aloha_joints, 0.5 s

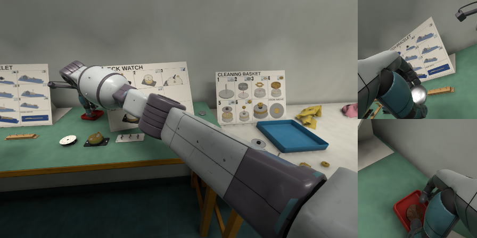R joints 118 6 -59 37 38 -79 46, 1074 -76 20, -10 3 -99, 93 -34 -10, 26, tips 24 26 134, 25 89 136, 9 55 84. L joints 142 52 -104 101 45 -51 65, 929 241 142, 41 1 -91, -91 6 -41, 45, tips 21 -24 153, 29 -89 154, 7 -89 155. Torso joints 288. Camera 248 -53 401, 69 -50 -52, -59 -81 0
[2.471, 0.907, -1.809, 1.760, 0.790, -0.886, 1.142, 0.38, 0.021, -0.024, 0.153, 0.029, -0.089, 0.154, 0.007, -0.089, 0.155, 2.055, 0.099, -1.030, 0.646, 0.666, -1.383, 0.805, 0.22, 0.024, 0.026, 0.134, 0.025, 0.089, 0.136, 0.009, 0.055, 0.084, 0.288]

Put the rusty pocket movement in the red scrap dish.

[2.473, 0.908, -1.809, 1.761, 0.790, -0.887, 1.142, 0.26, 0.024, -0.039, 0.151, 0.030, -0.080, 0.153, 0.007, -0.084, 0.153, 2.083, 0.104, -1.062, 0.647, 0.704, -1.393, 0.809, 0.23, 0.024, 0.026, 0.133, 0.024, 0.090, 0.135, 0.009, 0.054, 0.093, 0.288]
